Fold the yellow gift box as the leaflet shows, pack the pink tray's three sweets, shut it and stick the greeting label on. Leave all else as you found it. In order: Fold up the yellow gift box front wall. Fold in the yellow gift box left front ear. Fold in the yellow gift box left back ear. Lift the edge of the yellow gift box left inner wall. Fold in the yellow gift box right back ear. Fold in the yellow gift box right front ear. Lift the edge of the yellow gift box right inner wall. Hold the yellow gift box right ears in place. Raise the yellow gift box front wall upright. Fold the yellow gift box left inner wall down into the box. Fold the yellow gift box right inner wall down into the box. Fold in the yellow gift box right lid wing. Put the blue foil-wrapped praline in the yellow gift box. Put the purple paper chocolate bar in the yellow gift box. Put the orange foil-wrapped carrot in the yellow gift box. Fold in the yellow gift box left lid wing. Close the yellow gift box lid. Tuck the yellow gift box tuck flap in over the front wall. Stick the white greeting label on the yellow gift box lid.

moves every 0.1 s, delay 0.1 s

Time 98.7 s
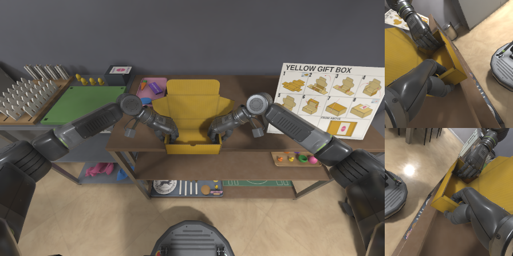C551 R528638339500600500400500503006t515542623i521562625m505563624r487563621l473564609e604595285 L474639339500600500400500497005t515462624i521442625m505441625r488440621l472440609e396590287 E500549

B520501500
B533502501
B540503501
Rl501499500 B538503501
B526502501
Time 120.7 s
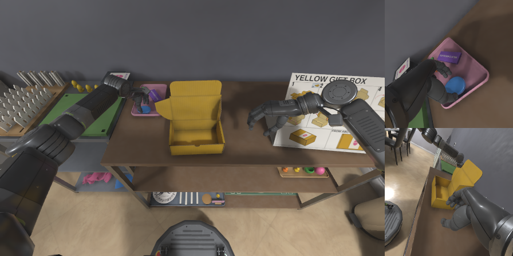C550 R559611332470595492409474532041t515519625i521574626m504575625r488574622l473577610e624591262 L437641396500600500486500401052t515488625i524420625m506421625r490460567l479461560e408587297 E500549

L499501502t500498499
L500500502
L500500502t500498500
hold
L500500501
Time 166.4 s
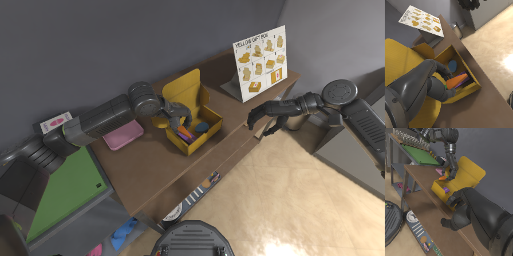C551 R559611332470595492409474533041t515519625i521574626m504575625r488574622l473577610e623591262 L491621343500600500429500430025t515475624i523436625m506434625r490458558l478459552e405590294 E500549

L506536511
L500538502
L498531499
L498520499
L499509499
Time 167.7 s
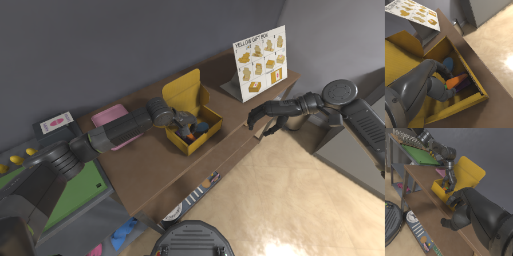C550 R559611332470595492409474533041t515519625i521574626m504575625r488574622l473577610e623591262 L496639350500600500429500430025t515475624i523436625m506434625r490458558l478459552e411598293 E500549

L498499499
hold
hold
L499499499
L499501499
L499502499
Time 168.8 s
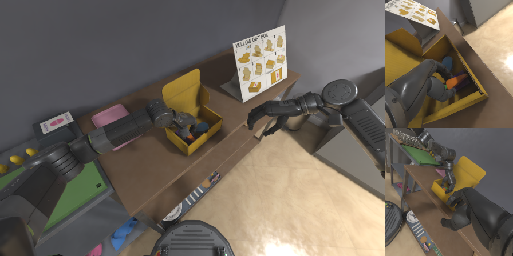C550 R559611332470595492409474533041t515519625i521574626m504575625r488574622l473577610e623591262 L495641350500600500429500430025t515475624i523436625m506434625r490458558l478459552e411599292 E500549

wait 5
L499499499
Lt500495499i500502499m500503499
Lt500499500i500501500m500501500
Lt500501500i500499500m500499500
Lt500501500i500498500m500498500
Lt500502500i500497500m500498500
Lt500503500i500497500m500497500
Li500497500m500497500
Lt500501500i500497500
Li500497500
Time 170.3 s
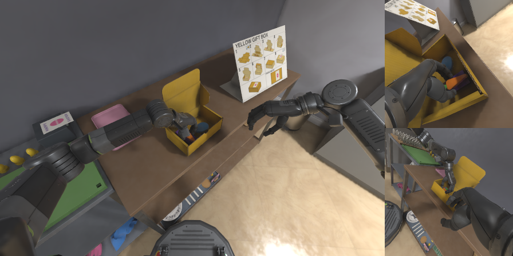C550 R559611332470595492409474533041t515519625i521574626m504575625r488574622l473577610e623591262 L495641350500600500429500430033t514479624i523432625m506430625r490458558l478459552e411599292 E500549

Li500499500
Li500498500m500499500r500500502l500501502
Li500498500r500500504l500500503
L499495499r500501504l500501503
L499486499r500500504
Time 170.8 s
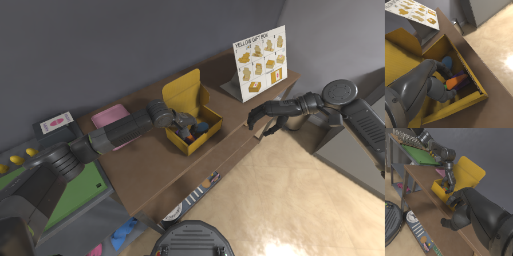C550 R559611332470595492409474533041t515519625i521574626m504575625r488574622l473577610e623591262 L495641350500600500429500430036t514479624i523428625m506428625r490458560l478459555e411599292 E500549

L498473499500499500500r500500502l500500502
L498460499r500500502l500500502
L497453495500497500500r500500502
L493456488499491500500l500500502
L488463481499486500500r500501501l501500501
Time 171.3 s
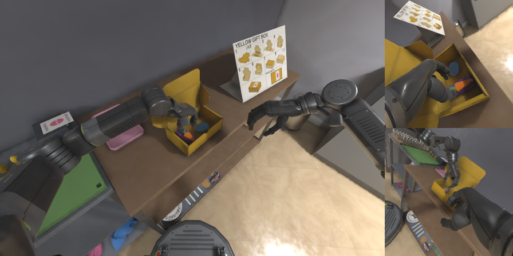C551 R559611332470595492409474532041t515519625i521574626m504575625r488574622l473577610e623591262 L495625349500600500431500427036t514479624i523428625m506428625r490458564l478460557e410594295 E500549

L485468477500483500500r500501501l501500501
L485471475500482500500
L485473475500482500500r500501501l500501501
L485473475500482500500
L485472476500482500500
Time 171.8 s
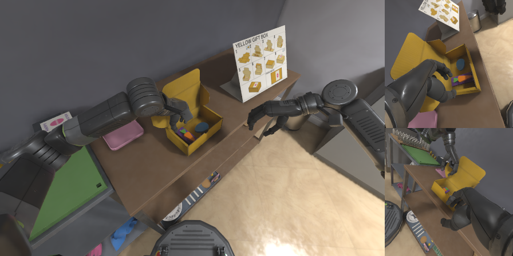C550 R559611332470595492409474533041t515519625i521574626m504575625r488574622l473577610e623591262 L488610338501600500455501411036t514479624i523428625m506428625r490460566l478461559e406590295 E500549

L488477479499485500500e500488506
L493486487499491501500e501491505
Ll501500500
L499499499
hold
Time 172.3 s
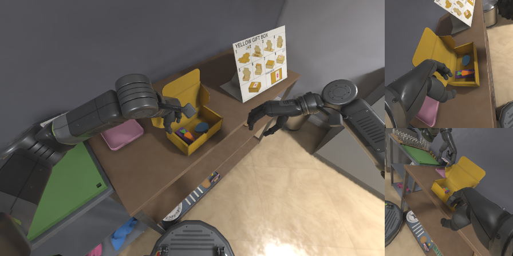C550 R559611332470595492409474532041t515519625i521574626m504575625r488574622l473577610e623591262 L484603331500600500472500404036t514479624i523428625m506428625r490460566l479461559e405586296 E500549

hold
hold
B500499501
B501494507
B502486517
B503476528
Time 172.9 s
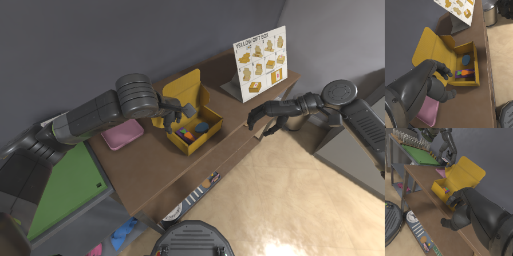C550 R559611332470595492409474533041t515519625i521574626m504575625r488574622l473577610e624591262 L484603331500600500471500404036t514479624i523428625m506428625r490460566l479461559e406586296 E500549

B505468538
B506460547
B508454555
B509449562
B510444568
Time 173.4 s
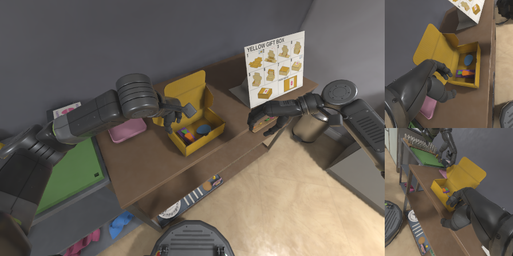C550 R559611332470595492409474533041t515519625i521574626m504575625r488574622l473577610e624591263 L484603331500600500471500404036t514479624i523428625m506428625r490460566l479461559e406586296 E500549

B511440572
B512437576
B512436577
B512436577
B512437575
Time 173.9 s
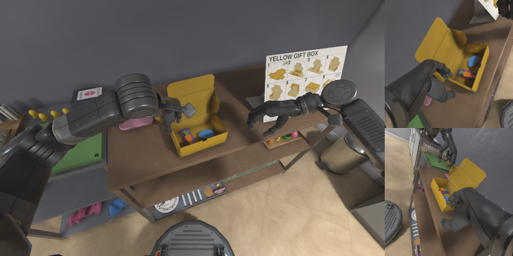C550 R559611332470595492409474532041t515519625i521574626m504575625r488574622l473577610e623591263 L484603331500600500471500404036t514479624i523428625m506428625r490460566l479461559e405586297 E500549

B512439573
B510443569
B509448564
B508454556
B507459548
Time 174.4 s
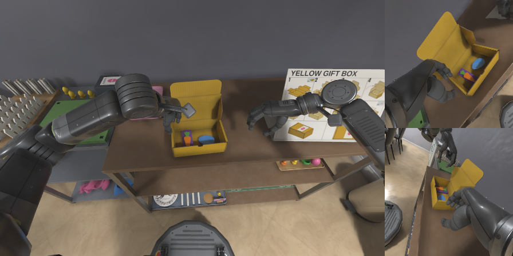C550 R558611332470595492409474533041t515519625i521574626m504575625r488574622l473577610e622591262 L484603331500600500471500404036t514479624i523428625m506428625r490460566l479461559e404586296 E500549

B505467539
B504475530
B502484520
B501492510
hold
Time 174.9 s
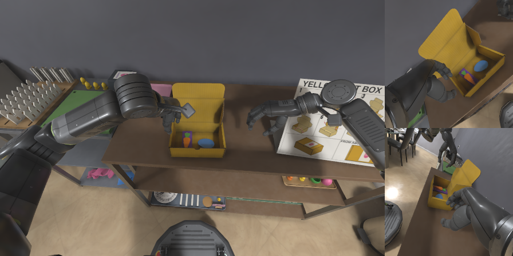C550 R558611332470595492409474533041t515519625i521574626m504575625r488574622l473577610e622591262 L483603331500600500471500404036t514479624i523428625m506428625r490460566l479461559e403586296 E500549

hold
hold
hold
hold
hold
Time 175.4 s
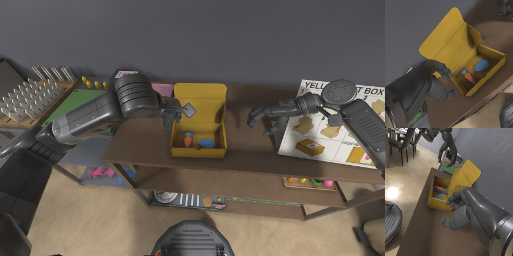C550 R559611332470595492409474532041t515519625i521574626m504575625r488574622l473577610e624591262 L484603331500600500471500404036t514479624i523428625m506428625r490460566l479461559e405586296 E500549

hold
hold
Lt501500500i500499500
Lt501506501i500492502m500496501r500501503
Lt500517502i499480502m500485502r500502518l501504509
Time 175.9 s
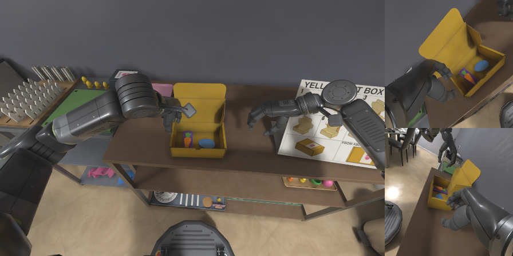C550 R559611332470595492409474533041t515519625i521574626m504575625r488574622l473577610e624591262 L484603331500600500471500404036t514479624i523428625m506428625r490460566l479461559e405586296 E500549

Lt500527500i498476500m499474501r498482545l500495533
Lt500527498i498478498m498473500r497443551l495466547
Li498486497m498480498r498438535l492436533
Li499492498r500452510l493441509
Lm500496499r500480499
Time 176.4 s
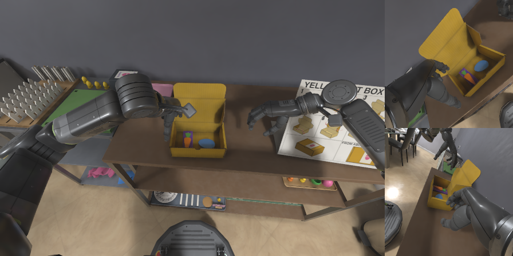C550 R559611332470595492409474533041t515519625i521574626m504575625r488574622l473577610e623591262 L484603331500600500471500404096t515510624i521397625m504398626r487415623l476430609e405586296 E500549

Lr500491498l500489495
R496499498500503499500t500505500i500495500m500496500r500496500l500497500 L499496499501499499500t500492501i500504501m500505500r500503499l500506503
R487501496499509496500t500506500i500494500m500495500r500495500 L499489499502497496500t500486501i500511501m500510500r500510499l500510505
R479502493498515493500i500494500m500495500r500495500l500497500 L499482500503496493500t500485501i500512501m500512500r500511500l500509504
R475503492498518492500t500501500i500499500m500498500r500497500l500496500 L499479500503495492500t500488500i500511500m500512500r500512500l500508502
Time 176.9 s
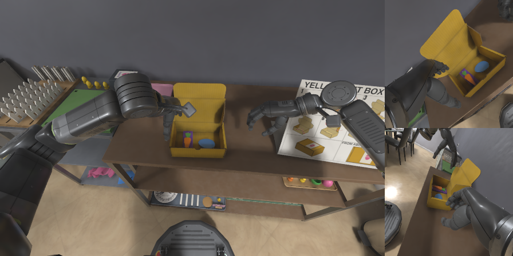C550 R557611332472596493410476537034t515522625i521570626m504572625r488571622l473575610e624591261 L484602331502600501473501404090t515504624i521401626m504399625r488400622l472405607e405586296 E500549

R474502493498519492500t500506499i500496499m500499500l500496500 L499479500504495492500t500487500i500510500m500512500r500512500l500510501
R475503493498519492500t500501500i500499500l500500499 L500479500504495492500t500486500i500510500m500512500r500512500l500514501
R475503493498519492500t500503500i500498500l500499500 L500479501504495492500t500487500i500510500m500512500r500512500l500513500
R475503493497519492500t500508498i500496499m500497499 L500480502503495492500t500490500i500510500m500512500r500512500l500512500
R474503494497519492500t500499500i500501500m500498500 L500481503503495492500t500491500i500511500m500512500r500512500l500511500
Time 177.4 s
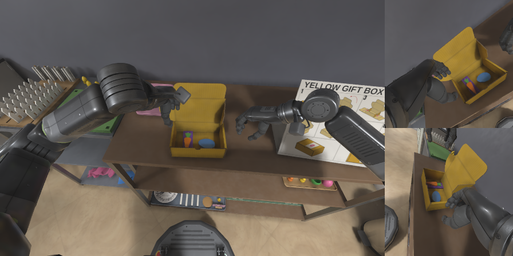C550 R546613329484599496424490564027t515527624i521567625m504569625r488568622l473572609e624590262 L485591332515599508482510402051t515484624i521418626m504418625r488418622l472423609e404585296 E500549

R475503494498519492500t500498500l500499500 L500482504504495492500t500491500i500513500m500512500r500512500l500505500
R475503494498519492500 L501482506504495492500t500491500i500513500m500512500r500511500l501505500
R475503494498519493500i500501500 L501483508504495492500t501494499i500505499m500502500r500505500l501501500
R475503495497519493500 L502484510504495492500t500501500i500503500m500501500l500501500
R476504496497519494500 L502486512504495492500t500499500i500502500m500501500r500501500l500502500
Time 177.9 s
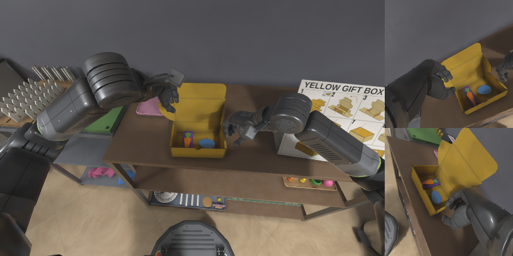C550 R534615326496600495448502586026t515527624i521567625m505568625r488568622l473570609e614595274 L486582335527595516493518402021t515471624i521435626m504435626r488436622l473434609e405584297 E500549

R476506498496520494500 L502487515504495492500t501487496i500510497m500506498l500502500
R476507499496520496500 L503489518503495492500t500499500i500502500m500501500
R476508500495520497500 L504490520503495492500t500498500i500502500m500501500r500501500
R477509501495519498500e466504520 L505491522504495492500t500492498i500504499m500502499
R480513502495518498500e473499518 L505492523504495493500t500502501i500499500m500500501
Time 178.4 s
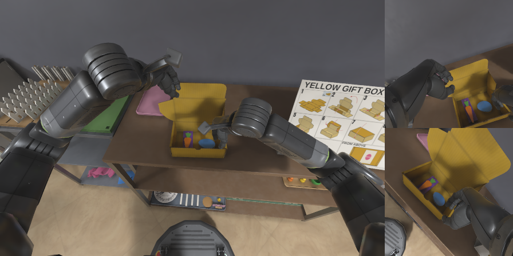C550 R523619325501599489480511597026t515527624i521567625m505568625r488568622l473570609e596601287 L488577344538589524504524403014t515467623i521439625m504437625r488437622l473435609e407585297 E500549

R484520502496515499500e480502510 L507496524503496494500m500500501
R489528500497511499500e487510500 L509499525502497496500i500495501
R494533499e495513492 L511501524502498497500
R498529499500502500500 L510501521502498498500
R501517499 L506501511
